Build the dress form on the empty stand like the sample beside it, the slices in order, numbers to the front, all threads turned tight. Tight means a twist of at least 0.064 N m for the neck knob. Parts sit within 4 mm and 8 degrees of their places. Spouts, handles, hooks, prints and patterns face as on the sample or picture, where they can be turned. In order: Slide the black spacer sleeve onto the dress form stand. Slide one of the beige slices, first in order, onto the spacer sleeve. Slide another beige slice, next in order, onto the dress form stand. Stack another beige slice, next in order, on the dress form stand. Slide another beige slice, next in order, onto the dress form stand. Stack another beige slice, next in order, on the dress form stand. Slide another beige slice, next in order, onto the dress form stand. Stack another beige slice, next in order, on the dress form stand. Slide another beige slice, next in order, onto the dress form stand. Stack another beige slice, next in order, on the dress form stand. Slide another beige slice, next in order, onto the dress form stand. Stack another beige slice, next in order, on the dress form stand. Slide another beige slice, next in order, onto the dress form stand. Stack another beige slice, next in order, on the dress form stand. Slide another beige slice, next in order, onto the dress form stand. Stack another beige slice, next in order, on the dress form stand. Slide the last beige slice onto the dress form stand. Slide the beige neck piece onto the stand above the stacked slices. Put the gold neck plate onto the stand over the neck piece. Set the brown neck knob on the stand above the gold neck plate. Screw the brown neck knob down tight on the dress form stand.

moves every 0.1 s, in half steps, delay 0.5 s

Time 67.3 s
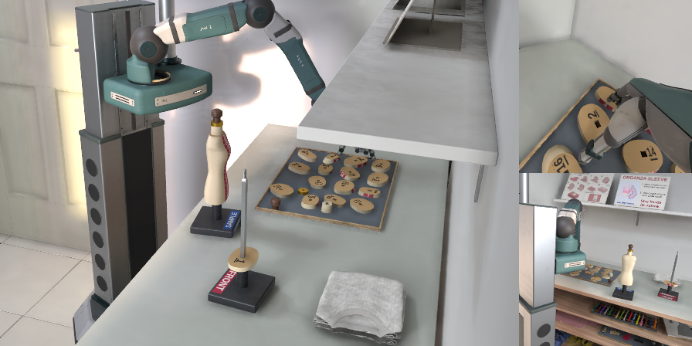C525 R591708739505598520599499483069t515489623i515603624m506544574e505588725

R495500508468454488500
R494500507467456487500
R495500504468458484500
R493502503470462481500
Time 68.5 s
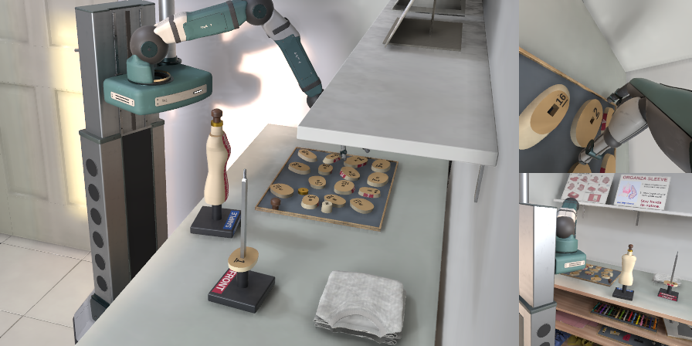C525 R590707741531588465576499565069t515489623i515603624m506544574e504587730

R502510499504504505500
R502516499504504505500
R502520499504504505500
R500518500
R498514501t500508501i500495501
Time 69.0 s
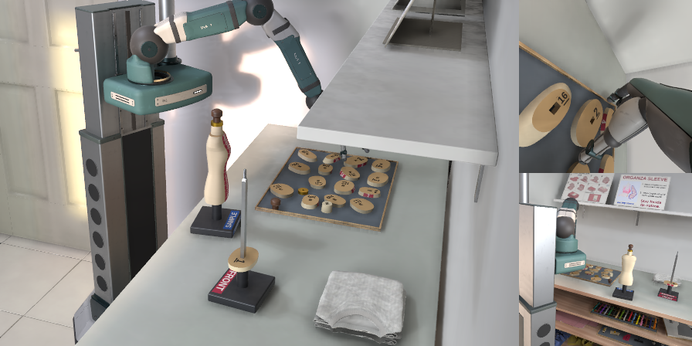C525 R590707741532588465576499565069t515489623i515603624m506544574e504588730

R500508500
Ri500494500
Rt500501500i500498500
Rt500504501i500496501m500500499
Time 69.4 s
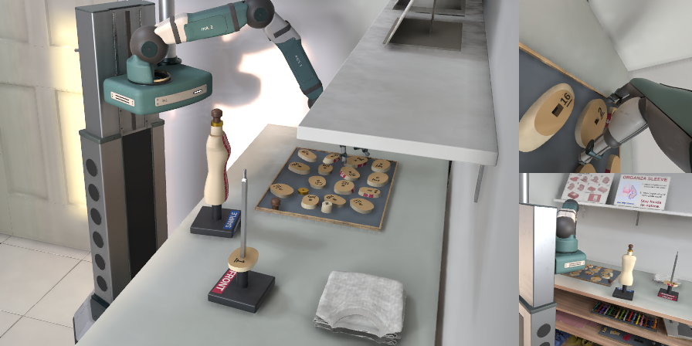C525 R591710741528590466578500563069t515489623i515603624m506544574e505590730

Rm500500497
Rt500506501i500495501
R497498497506508504500m500500497
R495498491512516508500m500500497
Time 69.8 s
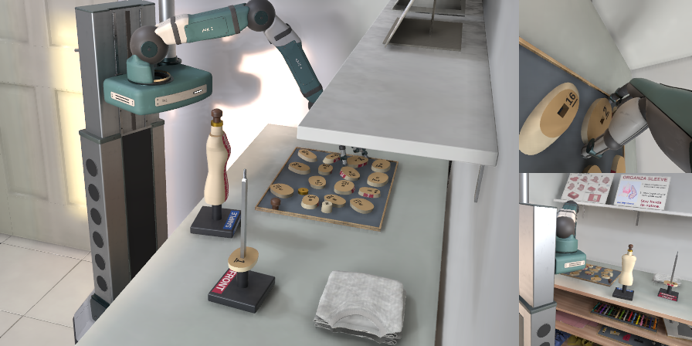C525 R591712741527590466578500563061t515496624i515599625m506544574e505592730

R499498492522528513500
R502498495530538517500
R504498494534546517500
R504498494535550515500
R502498495536550510500
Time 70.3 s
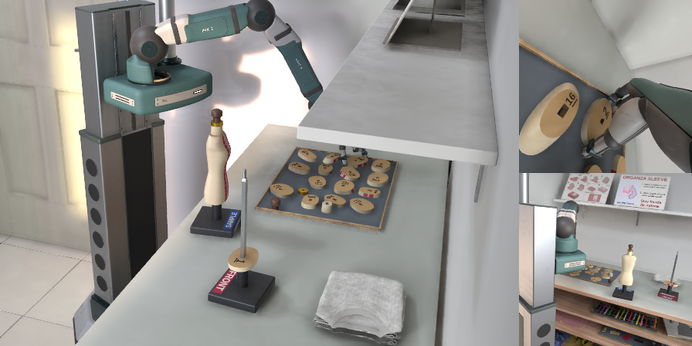C525 R590712740526591467579500561060t515496625i515598625m506544571e505592730

R503498497537552508500
R502500495537552503500
R502502493538552499500
R498502494539550496500
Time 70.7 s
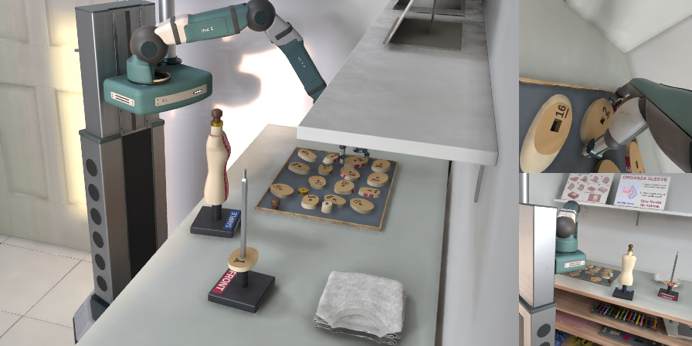C525 R590712740508598481592499538060t515496624i515598625m506544569e505592728

R498500494540548492500
R498502494540548487500
R496504495541546485500
R496506495544542480500
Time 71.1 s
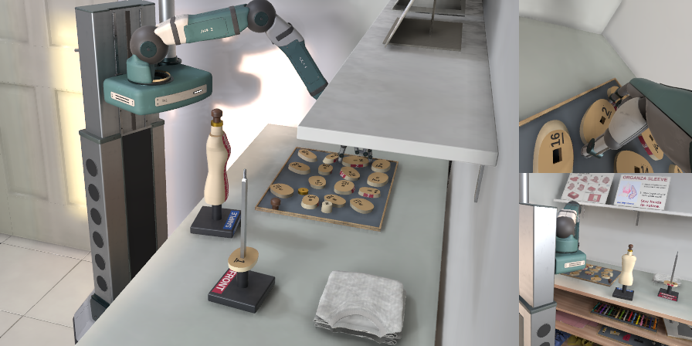C525 R590712740500600507600500501060t515496624i515598625m506544569e506592726

R496506495543538473500
R494506496541532472500
R495506498535524474500
R497506497528518477500
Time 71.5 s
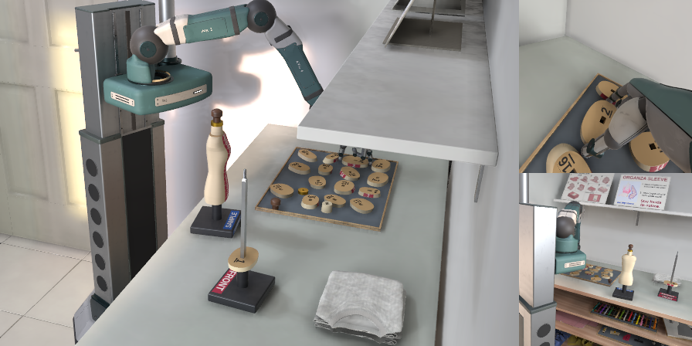C525 R591712739513593534593500464060t515496624i515598625m506544569e506592725

R499504498521512482500
R499500498507504495500
R502496499494496507500
R503492501488494509500
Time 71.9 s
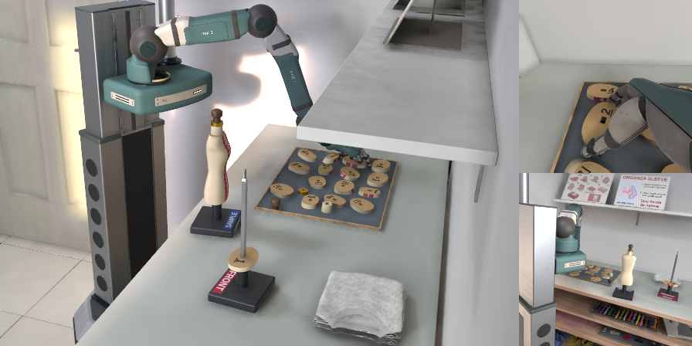C525 R591712739543572555578500438059t515496625i515598625m506544569e507598724

R503490501488494509500
R500484500492496507500
R500478500
R500476500
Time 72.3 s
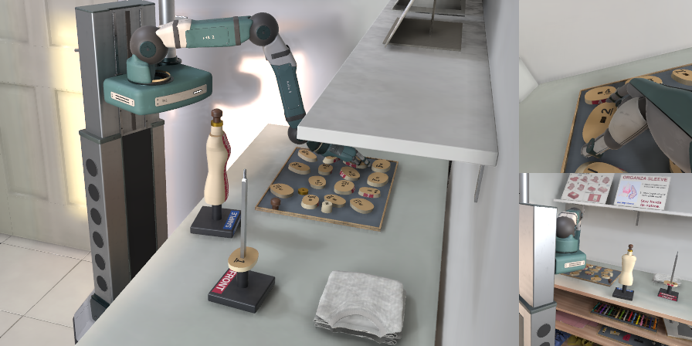C525 R591712739553561559574500433059t515496625i515598625m506544569e508601724

R500482500
R500488500
hold
hold
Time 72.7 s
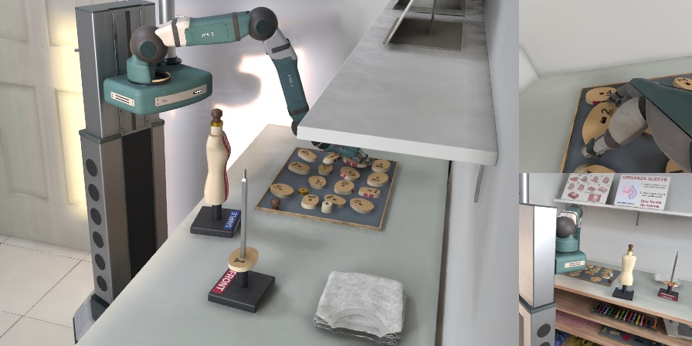C525 R591710739547568556577500436059t515496625i515598625m506544569e507595724

hold
R499486498
R498470494
R491450482500502500500
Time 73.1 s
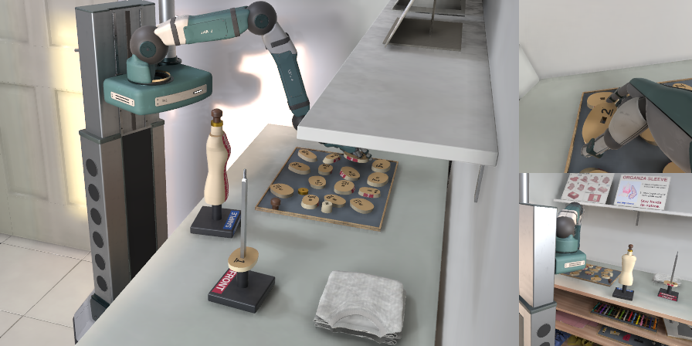C525 R591707739547568556577500436059t515496625i515598625m506544569e506593724

R486440467500506500500
R478436446500510500500
R469438433500512500500
R464444420500514500500
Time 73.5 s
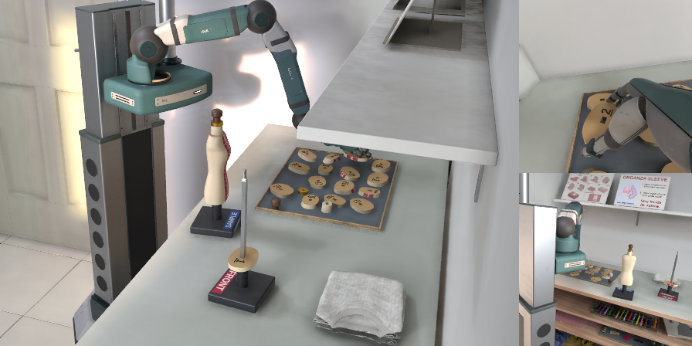C525 R591705739547568556577500436059t515496625i515598625m506544569e506592724

R462452414500516500500
R462458410500516500500
R461464408500516500500
R459466406500518500500
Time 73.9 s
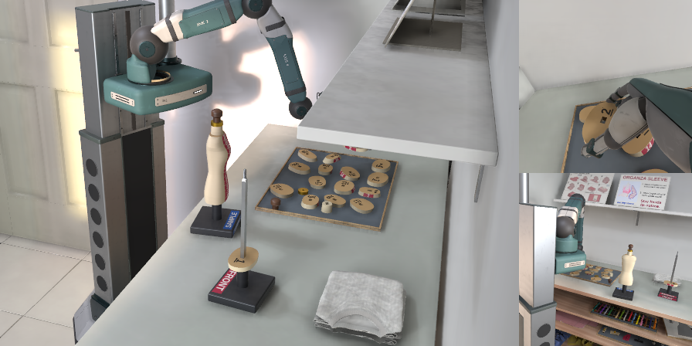C525 R587692730550568553573500432059t515496625i515598625m506544569e502581720

R459468406500518500500
R459468406498518501500
R461468406498518501500
R460468404500520500500
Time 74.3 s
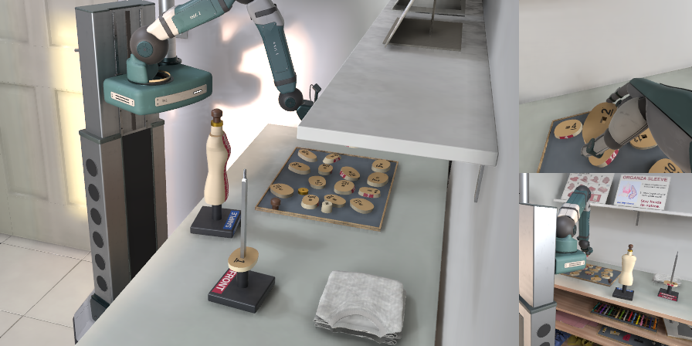C525 R579682711556568547564500424059t515496625i515598625m506544569e496569712

R458468405501520502500
R458468405499520503500
R459468406498520501500
R459468406500520500500
